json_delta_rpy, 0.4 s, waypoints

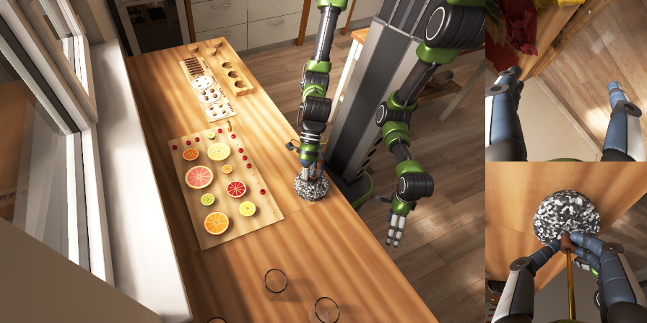R 490 226 902, -13 29 -95, -92 -38 0, 12, tips 0 -15 146, 12 14 146, -12 15 147. L 289 477 717, 31 34 -89, -76 -47 -45, 126, tips 0 75 145, 12 -74 147, -12 -74 147. Base. Camera 956 525 1640, -33 -52 -79, -84 54 0

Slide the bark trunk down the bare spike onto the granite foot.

{"right": {"position": {"x": -0.5, "y": -0.1, "z": -10.0}, "rotation": {"roll": 0.0, "pitch": -0.2, "yaw": -0.1}, "grip": 0.00, "thumb": {"thumb_x": 0.0, "thumb_y": 4.5, "thumb_z": -1.7}, "index": {"index_x": 0.0, "index_y": -2.5, "index_z": -1.0}, "middle": {"middle_x": 0.0, "middle_y": -2.4, "middle_z": -1.0}}, "left": {"position": {"x": 0.6, "y": -0.3, "z": 0.5}, "rotation": {"roll": 0.3, "pitch": 0.1, "yaw": 0.0}}, "base": {"forward": 0.0, "left": 0.1, "turn_left": 0.0}}
